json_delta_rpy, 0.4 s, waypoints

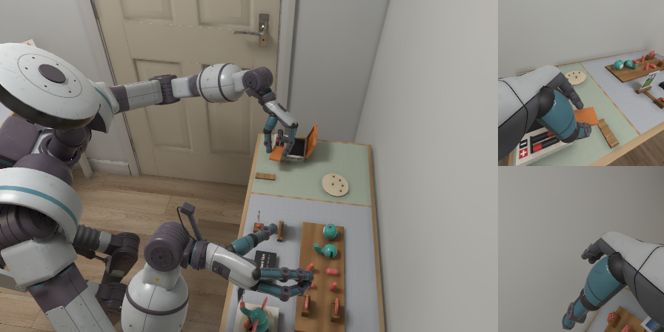R 706 -321 1108, 90 40 -20, 42 -90 8, 119, tips 21 -14 152, 30 130 154, 6 130 155. L 736 246 859, -16 -52 -84, -95 31 -1, 20, tips 22 -29 153, 23 -83 155, 9 -54 85. Base. Camera 620 -791 1874, 1 69 -73, 100 -1 0

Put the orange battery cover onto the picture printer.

{"right": {"rotation": {"roll": 0.0, "pitch": 0.0, "yaw": -0.1}, "thumb": {"thumb_x": -0.1, "thumb_y": 0.0, "thumb_z": 0.0}, "index": {"index_x": 0.0, "index_y": -0.1, "index_z": 0.0}}, "left": {"position": {"x": 13.7, "y": 74.5, "z": 0.0}, "rotation": {"roll": 0.4, "pitch": 0.0, "yaw": 7.1}, "grip": 0.04, "thumb": {"thumb_x": 0.6, "thumb_y": -4.9, "thumb_z": -0.8}, "index": {"index_x": 0.6, "index_y": 4.9, "index_z": -1.0}, "middle": {"middle_x": -0.1, "middle_y": 0.2, "middle_z": 0.6}}}
